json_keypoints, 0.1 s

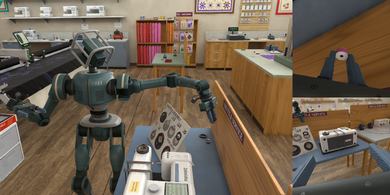R 333 -266 350, 44 90 -7, 89 -42 18, 110. L 278 759 298, 16 33 -93, -72 69 12, 23. Base. Camera 1564 464 894, -94 -7 -34, -6 100 -2
{"right": {"points": [280.6, -373.9, 358.8, 274.9, -239.1, 338.7, 390.7, -293.4, 362.1]}, "left": {"points": [258.1, 719.3, 409.7, 262.0, 773.6, 300.6, 293.2, 743.8, 295.5]}, "base": [0.0, 0.0, 0.000]}

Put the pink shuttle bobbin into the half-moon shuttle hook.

{"right": {"points": [280.7, -374.1, 358.6, 275.0, -239.3, 338.6, 390.8, -293.6, 361.9]}, "left": {"points": [271.6, 686.7, 450.8, 284.5, 733.3, 340.5, 298.2, 718.4, 337.7]}}
